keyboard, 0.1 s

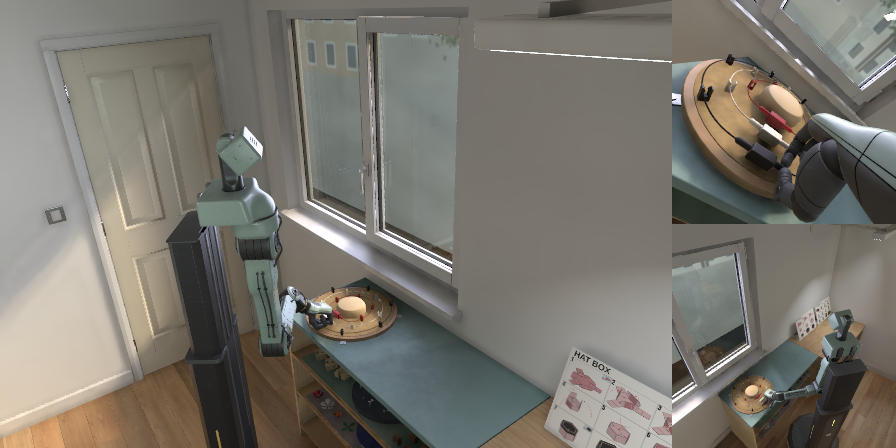R -139 1353 1908, 13 99 0, 87 -12 48, 0, tips 21 46 129, 25 66 132, 8 54 76, -13 52 68. Base. Camera 1381, -3 41 91, 100 6 0

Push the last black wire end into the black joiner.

> index 0 -1 -1
